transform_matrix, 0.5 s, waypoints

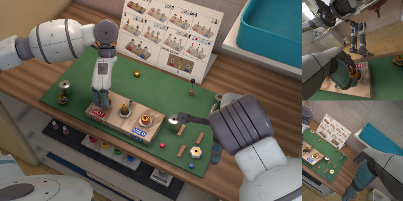R 627 -80 364, 0 0 -100, 90 44 0, 119, tips 21 -14 152, 30 130 154, 6 130 155. L 570 400 84, 0 0 -100, 69 72 0, 34, tips 20 -30 153, 34 -85 154, 9 -85 154. Base. Camera 237 -276 1043, 38 46 -80, 76 -65 -1
right matrix: -0.441 0.898 -0.001 0.627 0.898 0.441 0.003 -0.080 0.003 0.001 -1.000 0.364; gripper: 0.119; thumb: 0.021 -0.014 0.152; index: 0.030 0.130 0.154; middle: 0.006 0.130 0.155
left matrix: -0.723 0.691 0.001 0.570 0.691 0.723 -0.004 0.400 -0.004 -0.003 -1.000 0.084; gripper: 0.034; thumb: 0.020 -0.030 0.153; index: 0.034 -0.085 0.154; middle: 0.009 -0.085 0.154
base: 0.000 0.000 0.000

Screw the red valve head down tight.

right matrix: -0.441 0.898 0.000 0.627 0.898 0.441 0.002 -0.079 0.002 0.001 -1.000 0.364
left matrix: -0.984 -0.177 0.006 0.569 -0.177 0.984 -0.003 0.401 -0.005 -0.004 -1.000 0.083; gripper: 0.043; thumb: 0.021 -0.026 0.153; index: 0.033 -0.090 0.154; middle: 0.009 -0.089 0.154
